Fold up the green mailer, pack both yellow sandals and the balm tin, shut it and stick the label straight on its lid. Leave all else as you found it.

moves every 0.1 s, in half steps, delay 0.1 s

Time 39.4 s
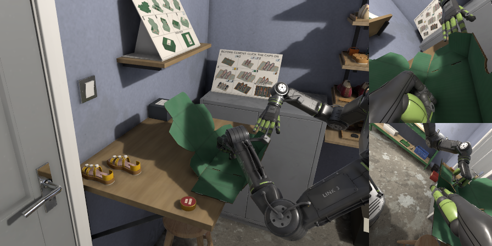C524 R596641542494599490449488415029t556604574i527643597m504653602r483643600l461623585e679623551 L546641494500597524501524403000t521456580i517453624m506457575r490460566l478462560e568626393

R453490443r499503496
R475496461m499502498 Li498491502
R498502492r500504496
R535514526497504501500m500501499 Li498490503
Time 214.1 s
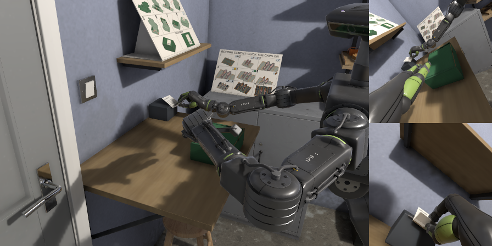C524 R497624597419547535457412518000t514543622i517552626m507552625r490543556l478542551e622606569 L516615456502597523491523403029t556396574i527356596m504346602r482355598l460377585e543577354

hold
R506496499500502500500
R519492493t502522490i498484493m501487492
R544482482
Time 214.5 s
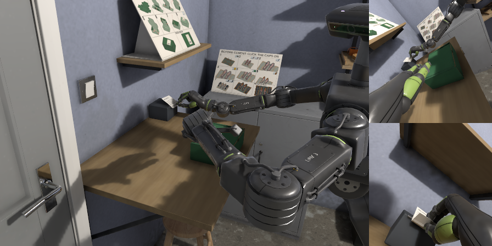C524 R497624596419547535457412518000t516543622i522552626m503551624r490543556l478542551e622605569 L516615455502597523491523403029t556396574i527356596m504346602r482355598l460377585e543577354

R557466479
R555450480t499522489i496485493
R549442481e527468521
R546440482t499523489i494487494
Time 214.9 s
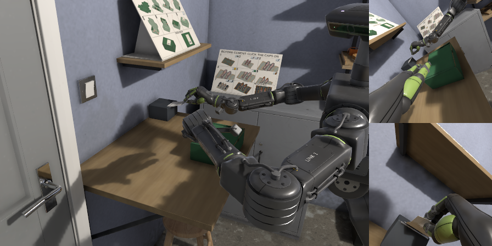C524 R507615592419547536457412519000t516542623i528550625m505551625r490543556l478542551e633603574 L517615456502597523491523403029t556396574i527356596m504346602r482355598l460377585e543577354

R536456487
R518480494t504512496i495495498m501487493
Rt506509497i497494497
Ri498492497
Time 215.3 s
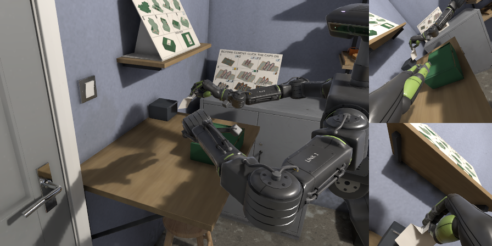C524 R513608589419547535457412518000t510546621i523549625m502552625r490543556l478542551e640598578 L516615455502597523491523403029t556396574i527356596m504346602r482355598l460377585e543578354

Rt506511496i498493497
R507496485t504508497i499496498m504491494
R512492458t503506498i498497499m504492495
R515488441t502504499i499498499m502494496
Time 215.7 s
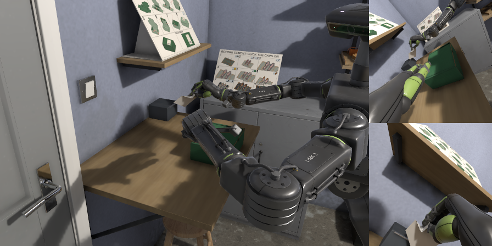C524 R513607587419546535457411518000t513545622i524548624m505550625r490543556l478542551e640598578 L516615456502597523491523403029t556396574i527356596m504346602r482355598l460377585e543578354

R515488434t499502499m499496497
R515488434e471498494
R513490433t500501500i499497499
R512488435m500496498
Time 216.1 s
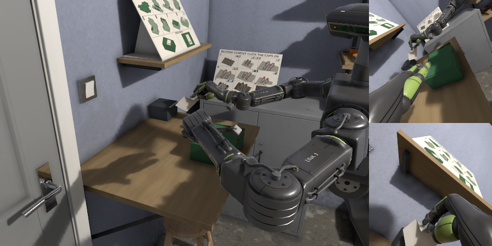C524 R515604572419546535458411519000t514544622i524549625m506551624r490543556l478542551e640597578 L516615455502597523491523403029t556396574i527356596m504346602r482355598l460377585e543578354

R515490434
R515488434t500501500
R515488434e456504487
R515488434
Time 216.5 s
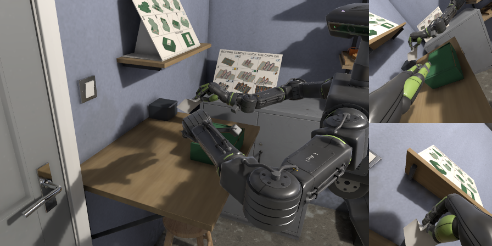C524 R518602558419546535458411519000t514544623i524549625m506551625r490543556l478542551e637598577 L516615455502597523491523403029t556396574i527356596m504346602r482355598l460377585e543577354

R514488436
R511492451
R507496476501500498500
hold
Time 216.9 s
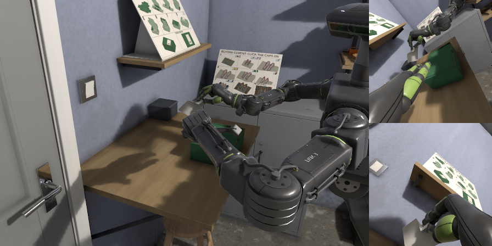C524 R520600545419546535458411519000t514544623i524549625m506551625r490543556l478542551e631600575 L516615455502597523491523403029t556396574i527356596m504346602r482355598l460377585e543577354

hold
hold
hold
B497497500
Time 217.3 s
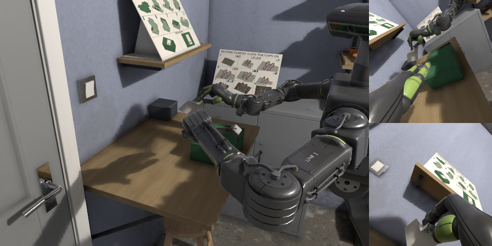C524 R520600545419547536457412518000t514544623i524549625m506551625r490543556l478542551e631600575 L516615456502597523491523403029t556396574i527356596m504346602r482355598l460377585e543577354

B487490498
B475480496
B465472495
B461468494
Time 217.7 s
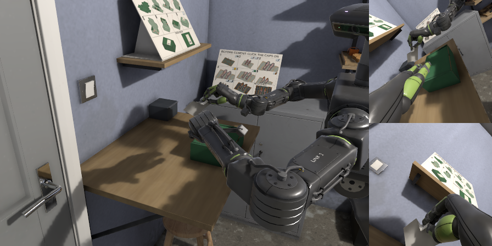C524 R528600548420547536457412518000t514544623i524549625m506551625r490543556l478542551e639600576 L524615458503597523490523403029t556396574i527356596m504346602r482355598l460377585e549577356

B462470494
B468475495
B480484498
hold
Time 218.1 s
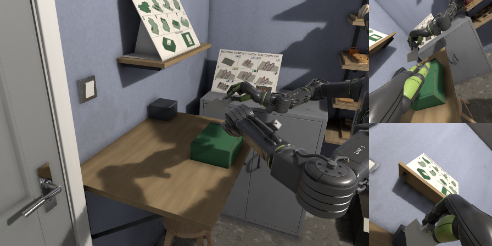C524 R552599553420546537458411519000t514544623i524549625m506551625r490543556l478542551e660600579 L546614463502597522488523403029t556396574i527356596m504346602r482355598l460377585e568577361

hold
hold
hold
R517496503499500502500
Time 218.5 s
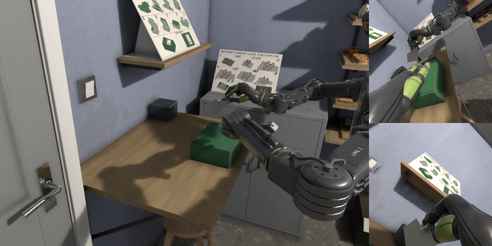C524 R549600553420547537457412519000t514544623i524549625m506551625r490543556l478542551e662600579 L544616463503597523489523403029t556396574i527356596m504346602r482355598l460377585e569578361

hold
hold
hold
hold
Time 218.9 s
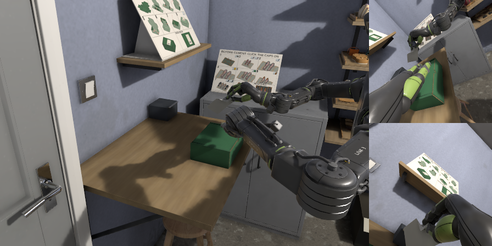C524 R551600553420547537458412519000t514544623i524549625m506551625r490543556l478542551e663600580 L546614463502597523488523403029t556396574i527356596m504346602r482355598l460377585e570577361

R502500501
R504498490t500499500i499498499m500497498 L493502500500502500500
R497496458498500499500l500500501 L457514497500508500500
R488496424498500496500t501498501i499499500m500498499r500499501 L420528496500512500500
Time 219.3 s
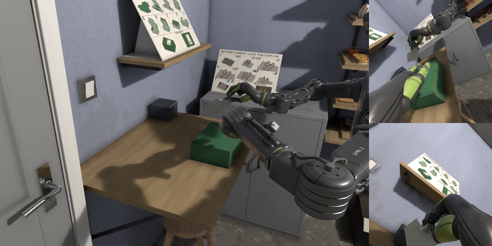C524 R550600551420547537457412520000t514543623i524549625m507551625r490543556l478542551e662600580 L543615463503597523487523403029t556396574i527356596m504346602r482355598l460377585e569578361

R482496411499500494500r500499502l501499502e411512457 L404534495500514500500
R481494413499500494500r500499502l501499502e411508450 L403534494497516501500
R486494416498500496500t500499500r500499502l501499502e414508445 L404532495497516501500
R488492416498500496500r500499502e417510440 L420526496499512502500
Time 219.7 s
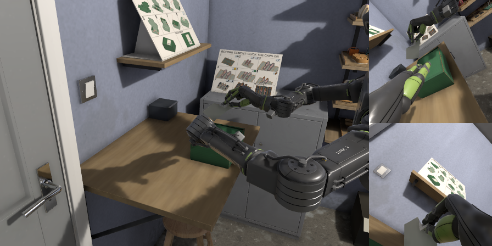C524 R546599532422551536454414521000t514542624i524550626m507551625r490542558l479541553e648603572 L522622461506597522476523406029t556396574i527356596m504346602r482355598l460377585e562581371

R487492414l500500501e419506434 L459514498499506502500
R488492424499500497500l500500501
R497496456
hold
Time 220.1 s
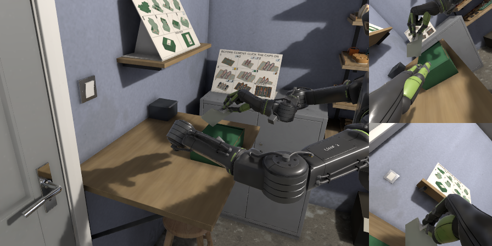C524 R542597515423553536452415522000t514541623i524549625m507551625r490541560l478540554e633604561 L513625461507597522472523407029t556396574i527356596m504346602r482355598l460377585e558583380

hold
hold
hold
R502504501510488495500
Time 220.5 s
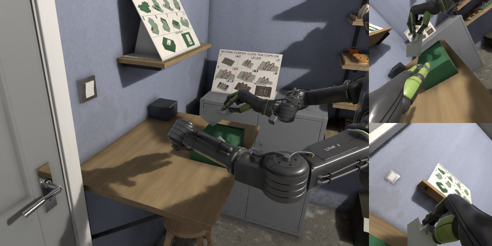C524 R542598515423553536452415522000t514541623i524549625m507551625r490541560l478540554e632604560 L513625461507597521472522407029t556396574i527356596m504346602r482355598l460377585e558583380

R503506499521478489500
R505504503525476490500
R505504503525476490500
R502506504525476490500e508462521
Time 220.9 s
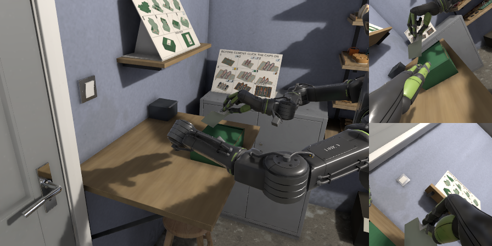C524 R542599515422553533444417502000t514541623i524549625m507551625r490541560l478540554e636601565 L513625461507597521472522407029t556396574i527356596m504346602r482355598l460377585e558583380

R502506501526474488500
R502504501526474488500
R503506502525476490500
R503506502525476490500
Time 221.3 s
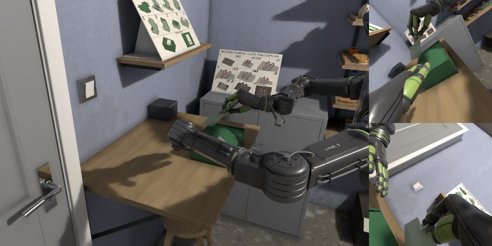C524 R542600515421554529439424475000t514541623i524549625m507551625r490541560l478540554e641593571 L513625461507597521472522407029t556396574i527356596m504346602r482355598l460377585e558583380

R503506502524476487500
R502504504524476487500
R502504504525476490500e495450504
R502506501525474490500
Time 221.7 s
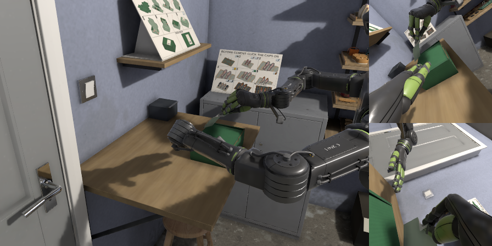C524 R541601515421556525440437451000t514541623i524549625m507551625r490541560l478540554e645584576 L513625461507597521472522407029t556396574i527356596m504346602r482355598l460377585e558583380

R501508503523476489500
R503518502514486492500
R506532501
R511538497
